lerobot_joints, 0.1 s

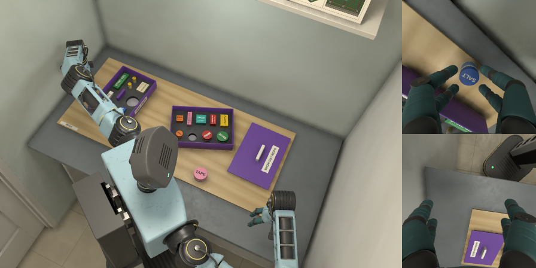R joints 79 67 -72 126 -89 99 105, 382 -236 200, 0 0 -100, -69 72 0, 112, tips 19 -66 131, 19 66 131, -19 66 131, -19 -66 131. L joints 63 108 -111 49 -49 63 2, 84 777 65, 0 0 -100, 29 96 0, 35, tips 19 25 131, 19 -26 131, -19 -25 131, -19 25 131. Torso joints 702. Base. Camera -90 -475 1555, 28 43 -86, 86 -50 3
{"right_j1.pos": 79.3, "right_j2.pos": 67.3, "right_j3.pos": -72.5, "right_j4.pos": 126.3, "right_j5.pos": -88.7, "right_j6.pos": 98.7, "right_j7.pos": 104.6, "right_grip.pos": 100, "right_thumb_x.pos": 18.6, "right_thumb_y.pos": -65.9, "right_thumb_z.pos": 131.2, "right_index_x.pos": 18.6, "right_index_y.pos": 65.7, "right_index_z.pos": 131.2, "right_middle_x.pos": -18.6, "right_middle_y.pos": 65.7, "right_middle_z.pos": 131.2, "right_ring_x.pos": -18.6, "right_ring_y.pos": -65.7, "right_ring_z.pos": 131.2, "left_j1.pos": 63.3, "left_j2.pos": 108.0, "left_j3.pos": -111.4, "left_j4.pos": 48.7, "left_j5.pos": -49.4, "left_j6.pos": 62.9, "left_j7.pos": 2.4, "left_grip.pos": 31, "left_thumb_x.pos": 18.8, "left_thumb_y.pos": 25.4, "left_thumb_z.pos": 131.1, "left_index_x.pos": 18.6, "left_index_y.pos": -25.7, "left_index_z.pos": 131.0, "left_middle_x.pos": -18.6, "left_middle_y.pos": -25.4, "left_middle_z.pos": 130.9, "left_ring_x.pos": -18.6, "left_ring_y.pos": 25.2, "left_ring_z.pos": 131.0, "t1.pos": 701.7, "forward.pos": 0.0, "left.pos": 0.0, "turn_left.pos": 0.0}

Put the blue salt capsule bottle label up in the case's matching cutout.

{"right_j1.pos": 79.3, "right_j2.pos": 67.3, "right_j3.pos": -72.5, "right_j4.pos": 126.3, "right_j5.pos": -88.7, "right_j6.pos": 98.7, "right_j7.pos": 104.5, "right_grip.pos": 100, "right_thumb_x.pos": 18.6, "right_thumb_y.pos": -65.8, "right_thumb_z.pos": 131.2, "right_index_x.pos": 18.6, "right_index_y.pos": 65.7, "right_index_z.pos": 131.2, "right_middle_x.pos": -18.6, "right_middle_y.pos": 65.7, "right_middle_z.pos": 131.2, "right_ring_x.pos": -18.6, "right_ring_y.pos": -65.7, "right_ring_z.pos": 131.2, "left_j1.pos": 64.8, "left_j2.pos": 106.3, "left_j3.pos": -115.5, "left_j4.pos": 47.3, "left_j5.pos": -46.8, "left_j6.pos": 61.3, "left_j7.pos": 1.2, "left_grip.pos": 31, "left_thumb_x.pos": 18.8, "left_thumb_y.pos": 25.0, "left_thumb_z.pos": 131.0, "left_index_x.pos": 18.6, "left_index_y.pos": -25.8, "left_index_z.pos": 131.0, "left_middle_x.pos": -18.6, "left_middle_y.pos": -25.5, "left_middle_z.pos": 130.8, "left_ring_x.pos": -18.6, "left_ring_y.pos": 25.3, "left_ring_z.pos": 130.9, "t1.pos": 701.7, "forward.pos": -0.1, "left.pos": 0.0, "turn_left.pos": 0.0}
